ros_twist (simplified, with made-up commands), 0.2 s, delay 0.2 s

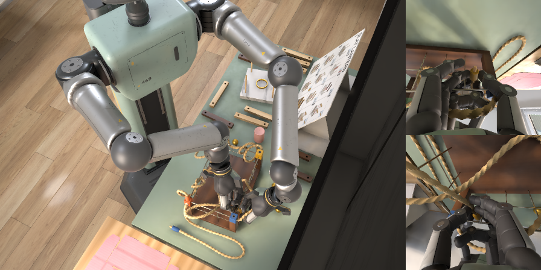R 543 -12 93, 46 -6 -89, -40 87 -27, 3, tips 0 -12 146, 23 2 142, 0 10 146, -23 -21 97. L 577 10 86, -34 -38 -86, 62 -78 10, 11, tips 0 16 146, 23 -25 146, 0 -13 147, -23 22 97. Base. Camera 990 -337 1442, -46 25 -85, 56 83 -6

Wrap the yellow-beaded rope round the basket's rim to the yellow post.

right_twist: {linear: {x: 0.000, y: 0.000, z: 0.000}, angular: {x: 0.00, y: 0.00, z: 0.00}}
right_gripper: {position: 0.000}
right_thumb: {thumb_x: 0.000, thumb_y: -0.014, thumb_z: 0.003}
right_index: {index_x: 0.000, index_y: 0.039, index_z: 0.009}
right_middle: {middle_x: 0.000, middle_y: 0.030, middle_z: 0.005}
right_ring: {ring_x: 0.000, ring_y: 0.000, ring_z: 0.000}
left_twist: {linear: {x: 0.000, y: 0.000, z: 0.000}, angular: {x: 0.00, y: 0.00, z: 0.00}}
left_gripper: {position: 0.000}
left_thumb: {thumb_x: 0.000, thumb_y: 0.000, thumb_z: 0.000}
left_index: {index_x: 0.000, index_y: 0.000, index_z: 0.000}
left_middle: {middle_x: 0.000, middle_y: 0.000, middle_z: 0.000}
left_ring: {ring_x: 0.000, ring_y: 0.000, ring_z: 0.000}
cmd_vel: {linear: {x: 0.000, y: 0.000}, angular: {z: 0.00}}
